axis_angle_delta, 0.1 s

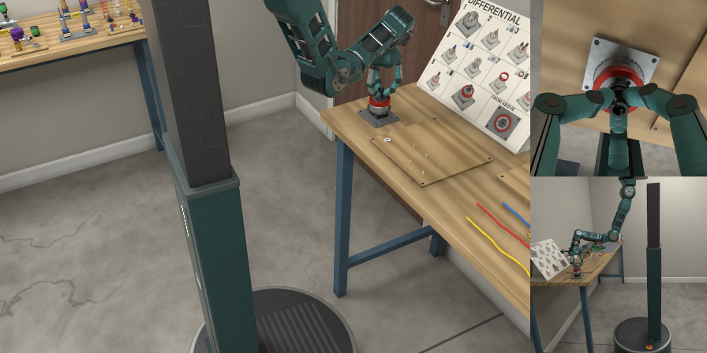R 455 225 78, 1 1 -100, -15 -99 -1, 10, tips 0 -13 150, 12 7 151, -12 7 151. Base. Camera -255 -895 830, 23 75 -63, 94 -35 -6

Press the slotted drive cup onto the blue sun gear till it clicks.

position: 0.0 0.0 0.0; rotation: -0.55 0.83 0.02 0.9; gripper: 1.9; thumb: 0.0 2.1 -1.1; index: -2.8 -1.6 -2.0; middle: 2.8 -1.6 -2.0
base: 0.0 0.0 0.0
